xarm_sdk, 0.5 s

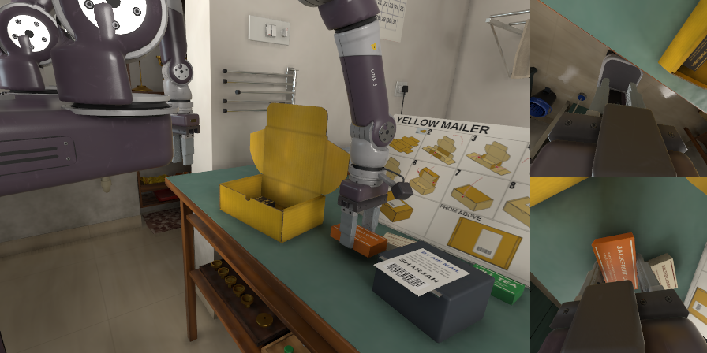R 445 -355 35, 1 0 -100, 97 -23 1, 57. L 332 110 131, 1 0 -100, 14 -99 0, 34. Base. Camera -98 -565 328, 72 63 -30, 67 -75 4
right.set_servo_cartesian([445.2, -354.8, 35.0, 179.6, 0.0, 76.5])
right.set_gripper_position(515)
left.set_servo_cartesian([331.8, 109.5, 130.7, 180.0, -0.4, 8.2])
left.set_gripper_position(306)
base.move(0.0, 0.0, 0.0)

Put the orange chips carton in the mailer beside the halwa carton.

right.set_servo_cartesian([445.3, -354.4, 51.1, 179.7, 0.0, 76.5])
right.set_gripper_position(494)
left.set_servo_cartesian([331.4, 109.9, 130.8, 179.9, -0.4, 8.2])
base.move(-0.1, -0.1, 0.0)
